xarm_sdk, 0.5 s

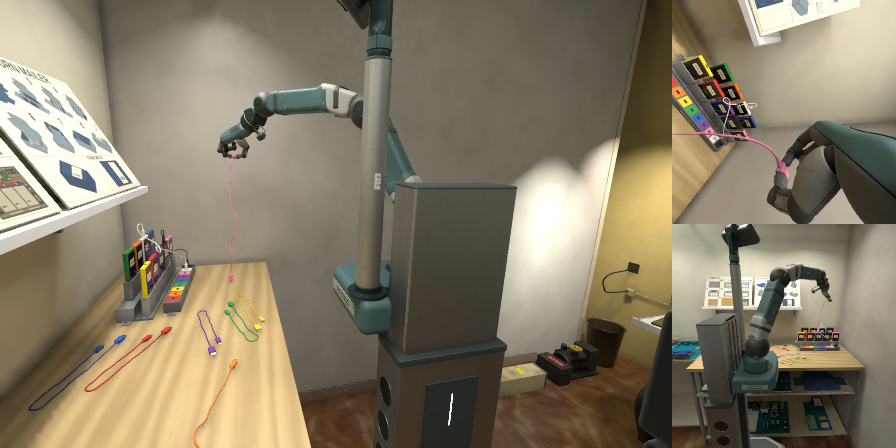R 542 460 482, 59 -5 -81, 15 99 4, 5, tips 18 33 106, 18 60 108, 6 45 62. Base. Camera -698 430 501, 94 -27 -20, -27 -96 3
arm.set_servo_cartesian([541.7, 459.7, 481.7, 177.1, 35.9, 169.9])
arm.set_gripper_position(40)
arm.move_thumb(17.8, 33.2, 106.4)
arm.move_index(18.1, 60.1, 107.7)
arm.move_middle(6.0, 45.4, 62.4)
base.move(0.0, 0.0, 0.0)

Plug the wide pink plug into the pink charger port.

arm.set_servo_cartesian([664.2, 432.2, 480.1, 171.4, 38.3, 157.8])
arm.set_gripper_position(0)
arm.move_thumb(18.2, 46.2, 100.4)
arm.move_index(20.6, 48.0, 100.5)
arm.move_middle(6.0, 45.5, 62.3)
